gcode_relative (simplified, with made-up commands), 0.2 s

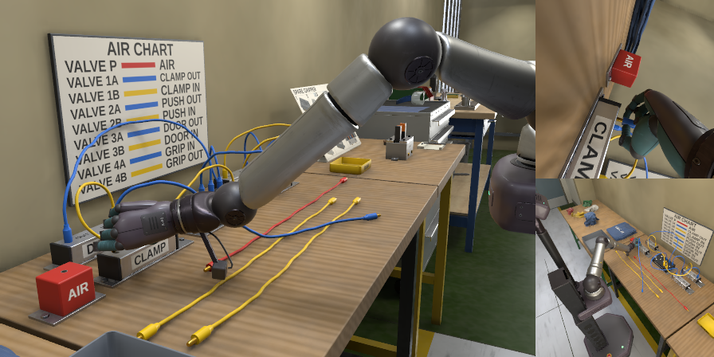R 739 403 63, 93 -17 -34, 21 97 11, 2, tips 13 35 105, 19 59 109, 7 45 63, -10 44 56, -22 42 51. Base. Camera 126 967 366, 45 -86 -24, -89 -46 -2

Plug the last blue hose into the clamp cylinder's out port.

G91 G1 X-0.9 Y-0.3 Z-1.3 A0.0 B0.0 C0.0 S0.0
